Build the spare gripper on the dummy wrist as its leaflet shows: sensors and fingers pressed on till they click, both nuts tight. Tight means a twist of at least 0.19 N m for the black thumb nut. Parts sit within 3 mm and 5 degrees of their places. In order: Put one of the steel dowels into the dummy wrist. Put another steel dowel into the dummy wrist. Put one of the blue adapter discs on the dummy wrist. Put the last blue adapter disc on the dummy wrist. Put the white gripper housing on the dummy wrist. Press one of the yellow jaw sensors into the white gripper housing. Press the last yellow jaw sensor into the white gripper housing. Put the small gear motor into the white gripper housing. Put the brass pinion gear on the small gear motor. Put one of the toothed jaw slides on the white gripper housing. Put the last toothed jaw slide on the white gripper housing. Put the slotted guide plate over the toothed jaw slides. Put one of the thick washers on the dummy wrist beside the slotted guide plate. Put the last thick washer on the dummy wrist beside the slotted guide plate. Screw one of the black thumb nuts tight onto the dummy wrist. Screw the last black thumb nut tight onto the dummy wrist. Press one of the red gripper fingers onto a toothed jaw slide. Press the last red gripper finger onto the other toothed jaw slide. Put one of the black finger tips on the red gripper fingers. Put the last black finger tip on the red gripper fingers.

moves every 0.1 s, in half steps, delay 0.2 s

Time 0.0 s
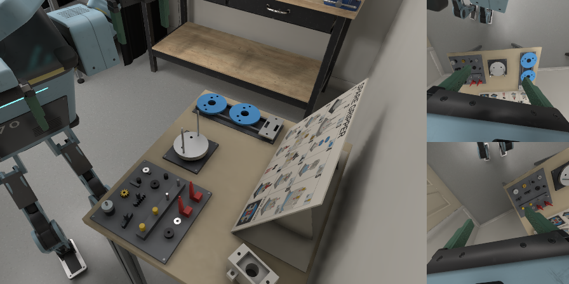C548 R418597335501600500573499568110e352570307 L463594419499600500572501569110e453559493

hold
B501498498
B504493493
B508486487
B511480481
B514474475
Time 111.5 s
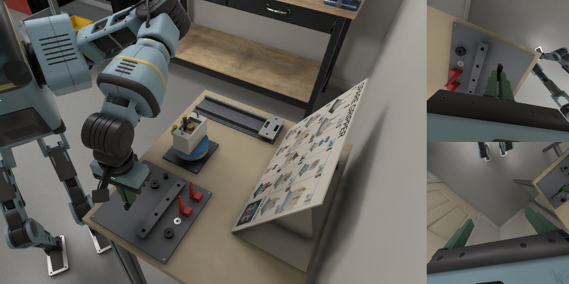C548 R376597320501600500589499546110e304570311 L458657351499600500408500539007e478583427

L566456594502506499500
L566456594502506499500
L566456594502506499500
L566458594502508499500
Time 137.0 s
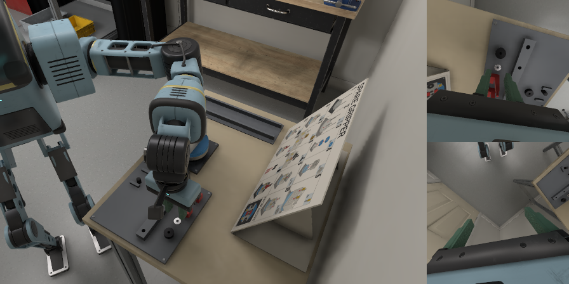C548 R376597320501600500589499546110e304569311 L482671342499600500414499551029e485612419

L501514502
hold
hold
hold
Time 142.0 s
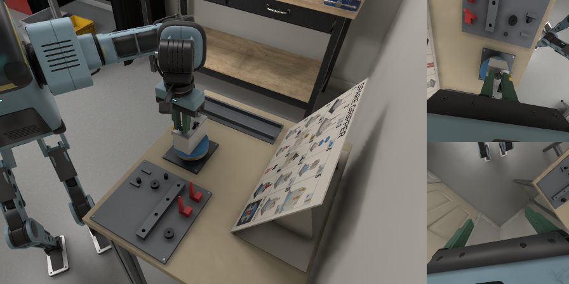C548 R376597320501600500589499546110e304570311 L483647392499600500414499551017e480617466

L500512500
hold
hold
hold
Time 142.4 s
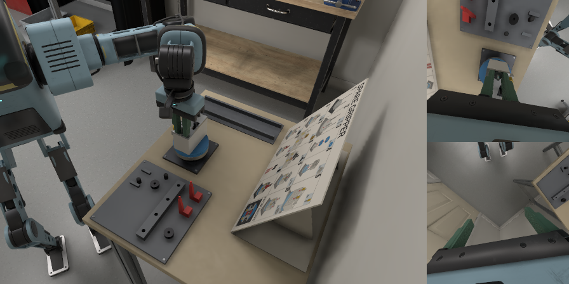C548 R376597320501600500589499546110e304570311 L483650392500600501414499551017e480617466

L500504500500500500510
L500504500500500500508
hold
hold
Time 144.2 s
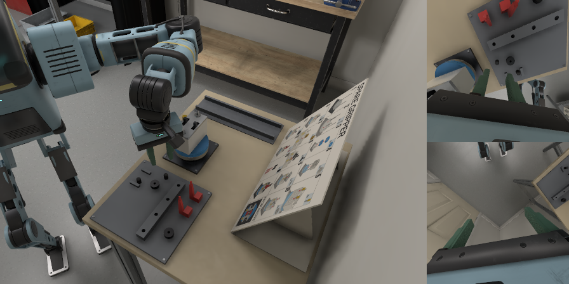C548 R376597320501600500589499546110e304570311 L468662373499600501417500444036e485611448

L487542481498468501500
L496528493500488500500
L500514500
hold
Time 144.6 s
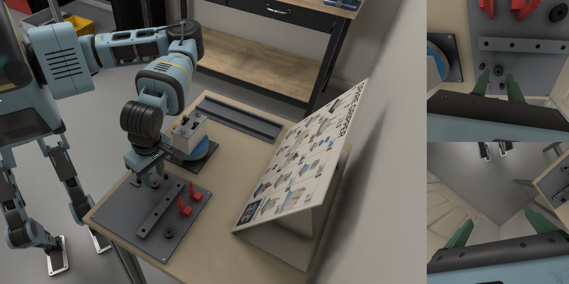C548 R376597320501600500589499546110e304570311 L464672369499600501435500424036e486611443

L500500500
hold
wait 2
L500510500e502512499
L500522500e501516497
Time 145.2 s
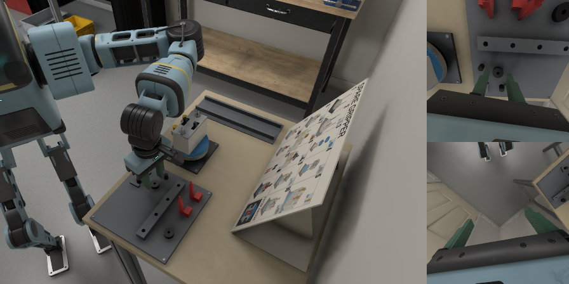C548 R376597320501600500589499546110e304570311 L464672369499600501435500424036e486611443

L500524500e502510499
L499516498e500502500
L500508500
hold
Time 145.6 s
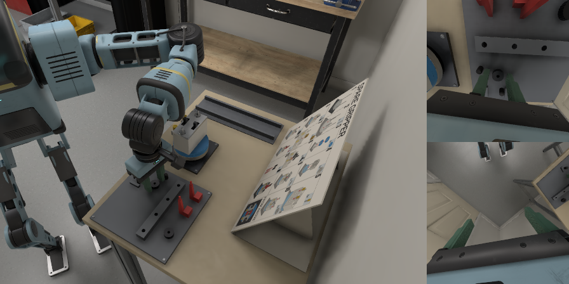C548 R376597320501600500589499546110e304569311 L464676368499600500435499424036e486613443

hold
hold
L500500500500500500478
hold
hold
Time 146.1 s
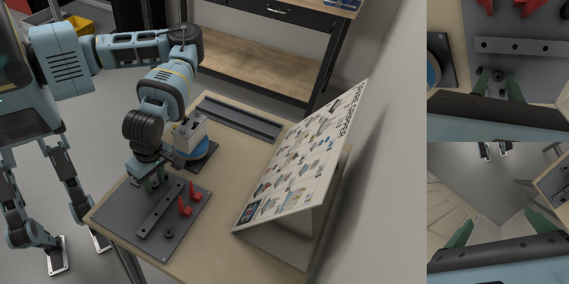C548 R376597320501600500589499546110e304570311 L464677369499600500435499424036e486613443

hold
hold
hold
L500486500
L500468500
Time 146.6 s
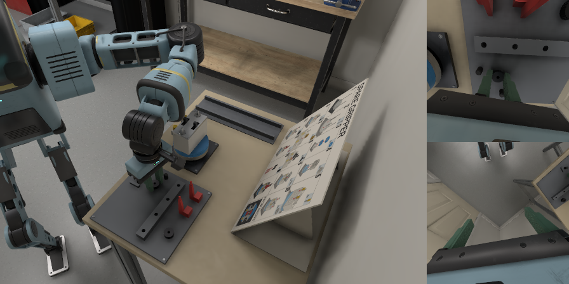C548 R376597320501600500589499546110e304570311 L464677369499600500435499424024e486613443

L503442501500496500500
L504422507500490500500
L512408517500476500500
L520402529500462500500
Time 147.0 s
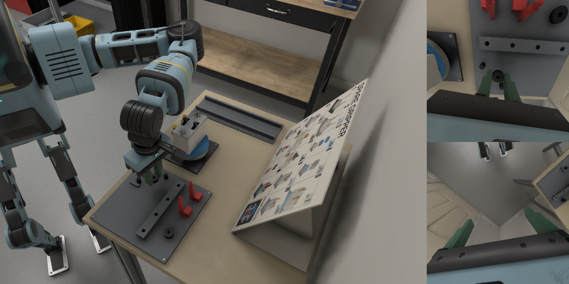C548 R376597320501600500589499546110e304570311 L465666369499600500438499422024e485610444

L529410543500444500500
L536424553500430500500
L541446560500422500500
L542464564503418501500
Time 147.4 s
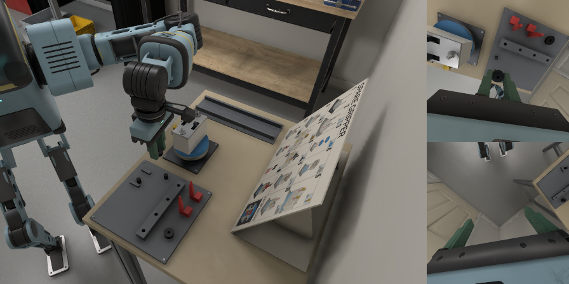C548 R376597320501600500589499546110e304570311 L471646377499600499472499404024e484608453

L544480564503418501500
L543488562502418499500
L543492562502418499500
L540492558500422500500
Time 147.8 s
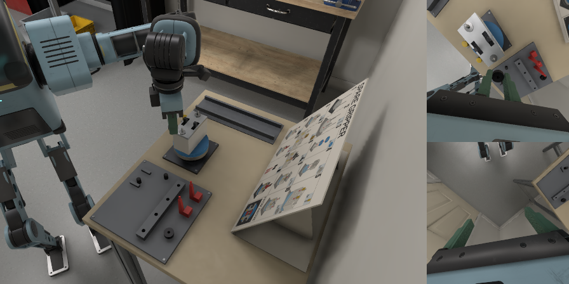C548 R376597320501600500589499546110e304570311 L480641390499600500532500405024e481614463

L529494543500442500500
L517498526500466500500
L512498517502476499500
L511498515502478499500
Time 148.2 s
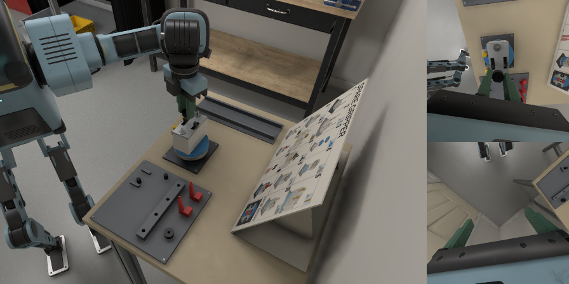C548 R376597320501600500589499546110e304570311 L487639400499600499569500427024e479619469

L512498517502478499500
L512498517500478500500
L512498517500480500500
L516502522499472498500
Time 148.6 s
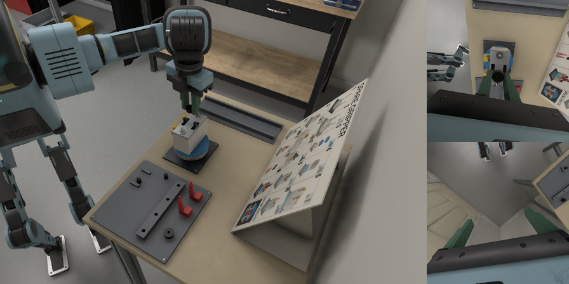C548 R376597320501600500589499546110e304570311 L489639403499600500580501440024e478618472

L521508531500460500500
L518514528500464500500
L509520514500482500500
L503516503
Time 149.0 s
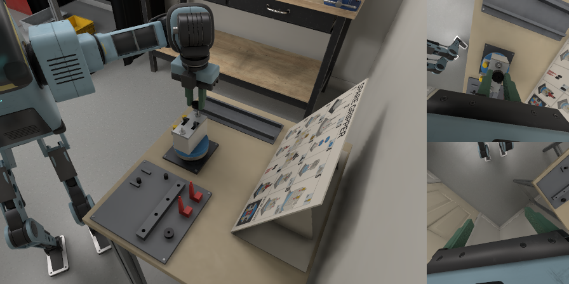C548 R376597320501600500589499546110e304570311 L493641409499600500592500461024e475619476

L500506500500498500500
hold
hold
L499502498
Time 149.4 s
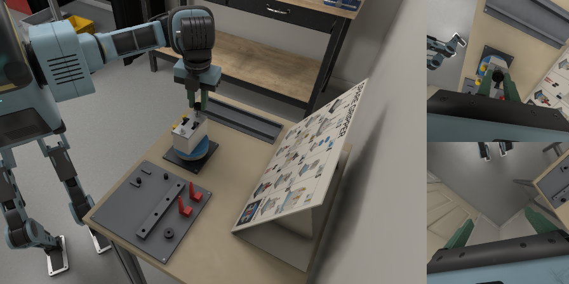C548 R376597320501600500589499546110e304570311 L493643409500600500593500464024e475620477

L499504498
L499508498
L500510500
L500512500
L501510502
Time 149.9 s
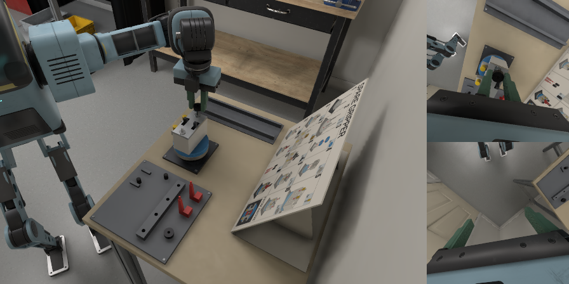C548 R376597320501600500589499546110e304570311 L493644409500600500593500463024e474620478

hold
L500502500
hold
hold
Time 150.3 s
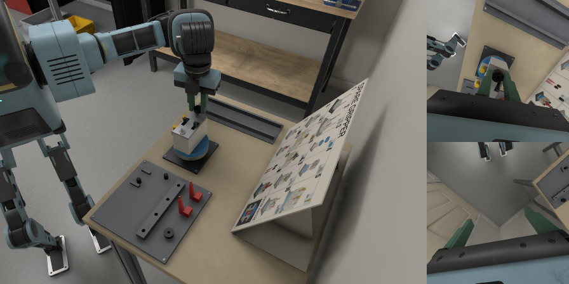C548 R376597320501600500589499546110e304570311 L493646409500600500593500463024e474620478

hold
L500504500
L500508500
L500510500
L500508500
L500504500
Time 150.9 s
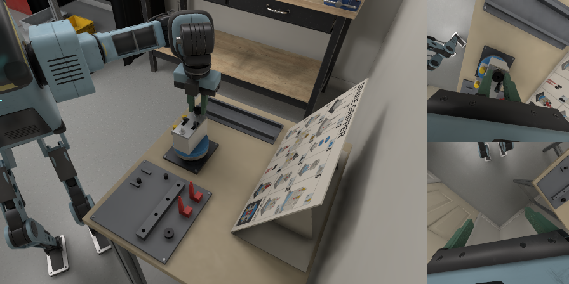C548 R376597320501600500589499546110e304570311 L493647409500600499593500463024e474620479

hold
hold
L500504500500548500500
L500504500500596500500
L500504500500614500500e498498501
